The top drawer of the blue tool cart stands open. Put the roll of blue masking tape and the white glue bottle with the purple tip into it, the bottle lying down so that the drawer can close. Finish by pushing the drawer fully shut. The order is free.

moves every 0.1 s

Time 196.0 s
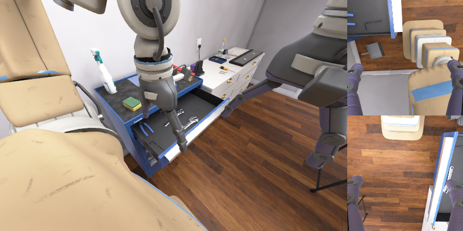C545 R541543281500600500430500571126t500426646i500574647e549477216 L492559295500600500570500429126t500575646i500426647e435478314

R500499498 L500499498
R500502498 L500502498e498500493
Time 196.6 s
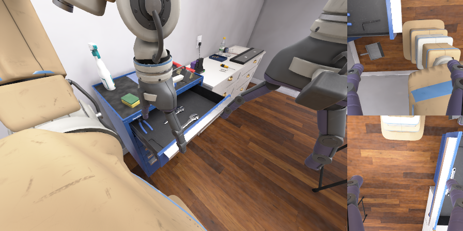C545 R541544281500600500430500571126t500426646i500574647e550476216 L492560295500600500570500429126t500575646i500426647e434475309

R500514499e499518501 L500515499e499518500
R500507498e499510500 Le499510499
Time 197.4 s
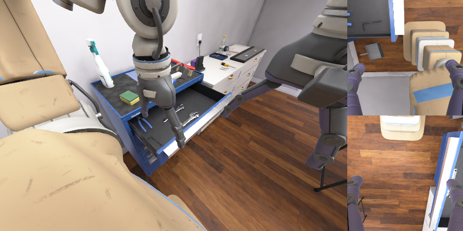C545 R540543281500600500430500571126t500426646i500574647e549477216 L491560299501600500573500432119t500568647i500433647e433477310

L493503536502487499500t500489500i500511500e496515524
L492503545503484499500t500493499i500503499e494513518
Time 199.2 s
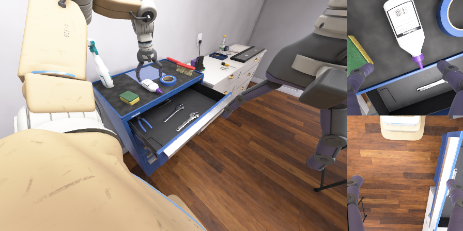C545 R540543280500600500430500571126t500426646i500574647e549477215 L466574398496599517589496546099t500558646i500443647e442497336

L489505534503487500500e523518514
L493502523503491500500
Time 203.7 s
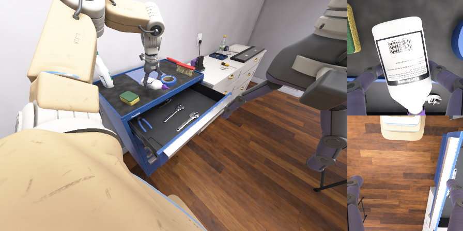C545 R540543280500600500430500571126t500426646i500574647e550477215 L470585393489598517562493579055t500539646i500467646e444504341

L516497463499481500500e506491495
L516497462499481500500e508490494
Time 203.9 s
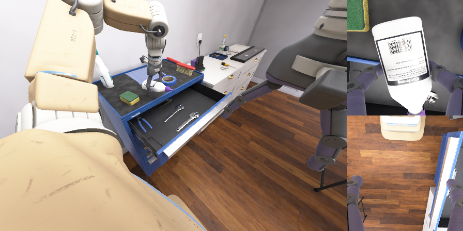C545 R540543280500600500430500571126t500426646i500574647e550477215 L474585385486598515550494587055t500539646i500467646e445502339

L516496462499481500500e509490494
L516496462499481500500e510491494
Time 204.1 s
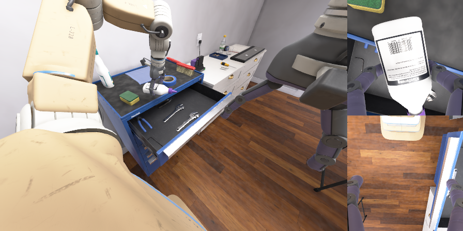C545 R540543280500600500430500571126t500426646i500574647e549477215 L477584378484598513537493593055t500539646i500467646e446499338

L515497462499481500500e510493496
L515498464499481500500
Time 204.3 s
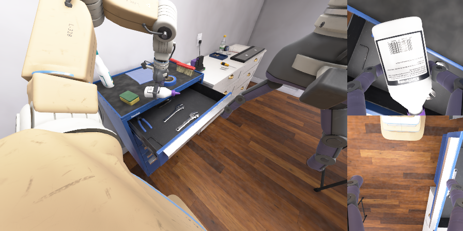C545 R540543280500600500430500571126t500426646i500574647e549477215 L481584370483598511524493597055t500539646i500467646e448497337

L514502466499481500500
L512507469499481500500
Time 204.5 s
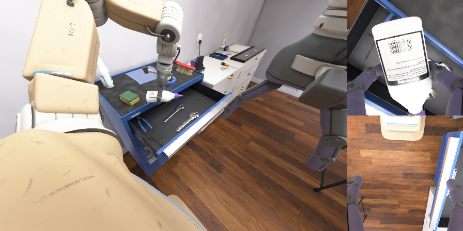C545 R540543280500600500430500571126t500426646i500574647e549477215 L484585363481598508510494599055t500539646i500467646e450497337

L510513474499481499500
L509519478500481499500
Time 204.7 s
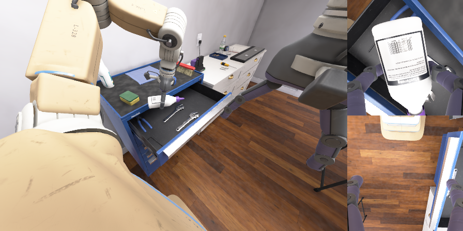C545 R540543280500600500430500571126t500426646i500574647e549477215 L486589358481598505495494600055t500539646i500467646e452498338

L506529483500481500500
L502537489499482500500
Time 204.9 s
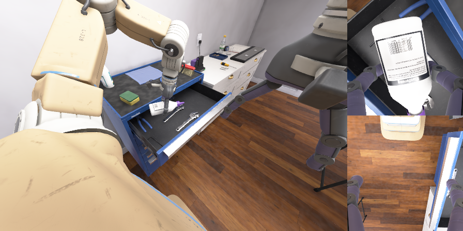C545 R540543280500600500430500571126t500426646i500574647e549477215 L487597355480598502481494598055t500539646i500467646e454501340

L500545494499482499500
L498548497500482499500
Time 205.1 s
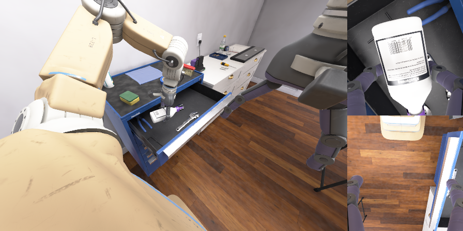C545 R540543280500600500430500571126t500426646i500574647e549477215 L487607354480598499468495595055t500539646i500467646e456507343

L498549497501482500500
L498546498501484500500
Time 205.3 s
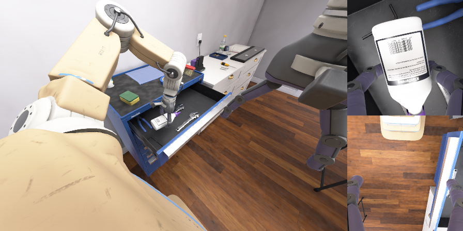C545 R540543280500600500430500571126t500426646i500574647e549477215 L486619354480598497456494589055t500539646i500467646e458514346

L499535498500489499500e506528508
L499526498500493499500
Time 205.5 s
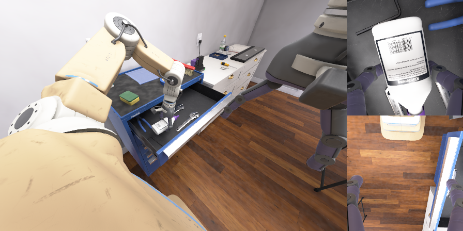C545 R540543280500600500430500571126t500426646i500574647e549477215 L486626353481598495449495586055t500539646i500467646e459520348

L499519499e508512502
L499514499e512503499
